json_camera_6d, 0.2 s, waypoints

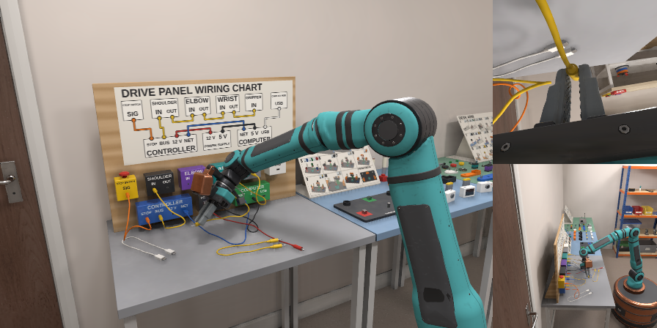R -146 180 1056, -54 79 -29, 64 15 -75, 11. Camera 517, -4 -97 -24
{"arm": {"position": [-0.146, 0.180, 1.056], "rotation": [0.550, 0.594, 0.587, 0.637, 0.155, -0.755], "gripper": 0.011}}

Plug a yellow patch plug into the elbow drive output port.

{"arm": {"position": [-0.144, 0.148, 1.069], "rotation": [0.670, 0.646, 0.366, 0.295, 0.220, -0.930], "gripper": 0.000}}
